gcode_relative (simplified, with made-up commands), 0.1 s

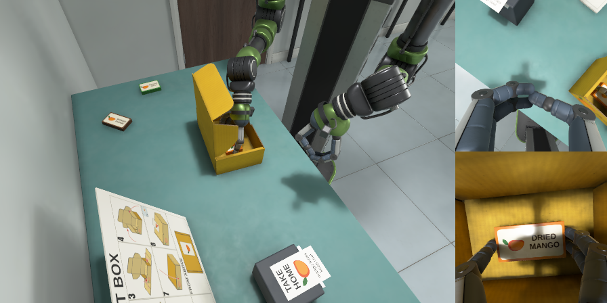R 406 -137 22, 20 -16 -97, -60 -80 0, 105, tips 0 -63 146, 12 60 147, -12 60 147. L 437 142 155, 34 0 -94, 0 -100 0, 0, tips 0 5 128, 12 -4 130, -12 -3 130. Base. Camera 920 191 714, -52 -34 -78, -57 82 2

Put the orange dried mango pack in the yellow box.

T1 G91 G1 X0.0 Y0.0 Z0.0 A0.0 B0.0 C0.0 S110.5
T1 M100 (thumb) 0.0 -5.7 -0.7
T1 M100 (index) 0.0 5.5 -0.5
T1 M100 (middle) 0.0 6.1 -0.6
